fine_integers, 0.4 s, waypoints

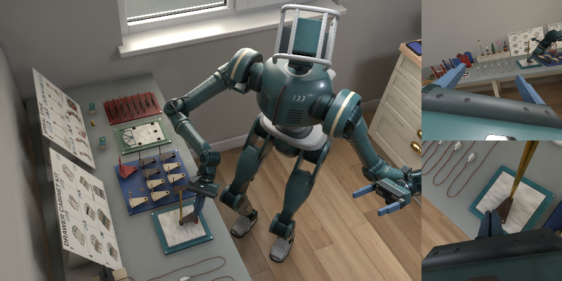R 558 -68 79, 56 15 -82, 26 -97 -1, 3. L 319 435 287, 86 -51 -7, -49 -77 -41, 110. Base. Camera 1294 454 1411, -58 -38 -73, -58 82 4
55770,-6765,7859,-28910,-3788,-9200,292,31923,43487,28707,19871,-10432,20892,11000,0,0,0

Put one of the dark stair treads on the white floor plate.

55710,-6769,7599,-28912,-4206,-8725,474,31926,43495,28695,19871,-10426,20892,11000,2,-16,-8
